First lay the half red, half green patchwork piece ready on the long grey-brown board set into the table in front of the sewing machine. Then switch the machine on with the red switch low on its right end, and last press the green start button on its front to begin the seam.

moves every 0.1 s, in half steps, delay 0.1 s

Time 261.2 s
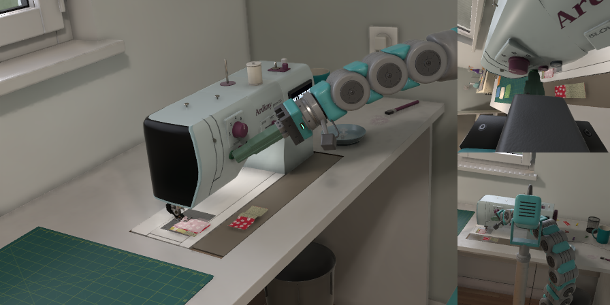C521 R491615533410543489533582547000e614577546

R543494495500500500540e541500500
R547494506500500500540
R545492516500500500540
R543488524500500500540
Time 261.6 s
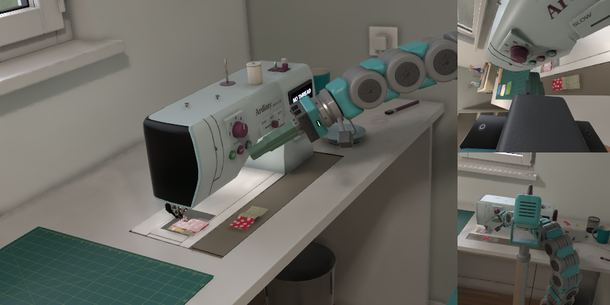C521 R499614533410542489533582547000e622577547

R540488526500500500540
R530490522501500497540
R522492515502500499540
R512494509500502500540
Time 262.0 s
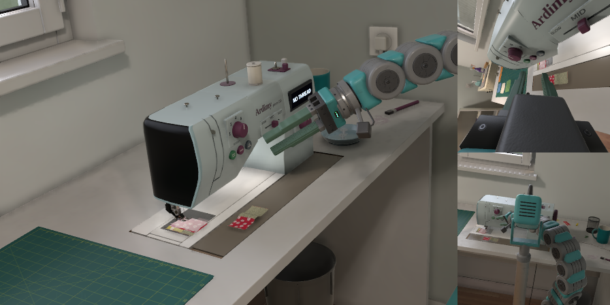C521 R507612538410543489533582547035e631577551

R503498505500502500536
R499500503500500500500
hold
R501498502
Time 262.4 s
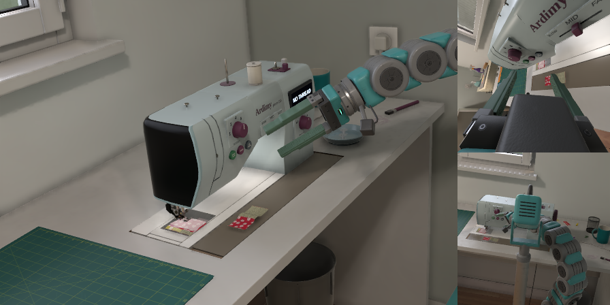C521 R509611539410543489533582547071e633577551

hold
hold
hold
hold
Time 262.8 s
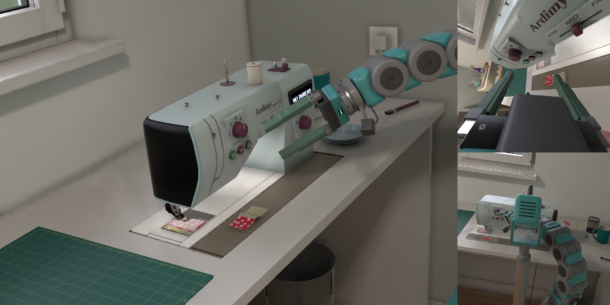C521 R509611539410543489533582547080e633577551

hold
hold
hold
hold
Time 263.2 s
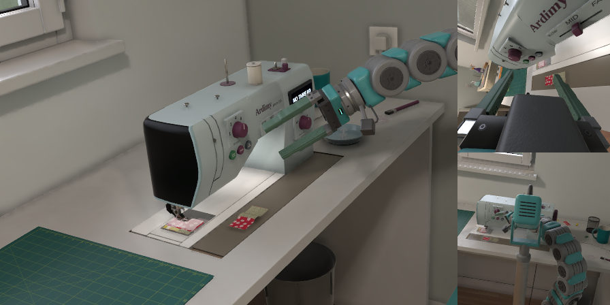C521 R509611539410543489533582547080e633577551

hold
hold
hold
hold
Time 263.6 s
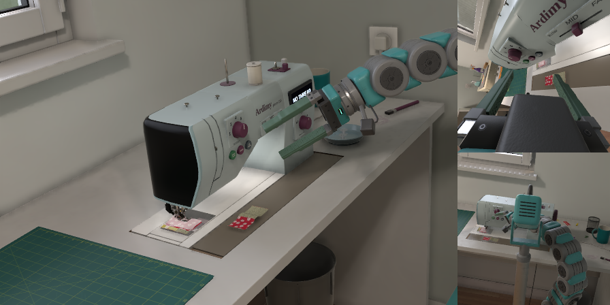C521 R509611539410543489533582547080e633577551

hold
hold
hold
hold
